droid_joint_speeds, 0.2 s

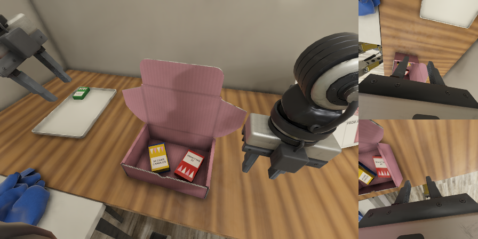R joints 123 35 -111 131 -70 72 -90, 295 -103 148, 0 0 -100, -3 -100 0, 40. L joints 128 92 -97 122 -72 99 -51, 331 355 247, 23 -18 -96, 97 9 22, 49. Torso joints 334. Base. Head 14 45. Camera 119 20 429, 69 17 -71, 24 -97 0

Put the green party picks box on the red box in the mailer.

[0.00, 0.00, 0.00, 0.00, 0.00, 0.00, 0.00, 0.64, -0.30, 0.14, -0.12, -0.57, -0.46, -0.41, 0.23, 0.56, 0.000, 0.000, 0.000, 0.00, 0.00, 0.00]
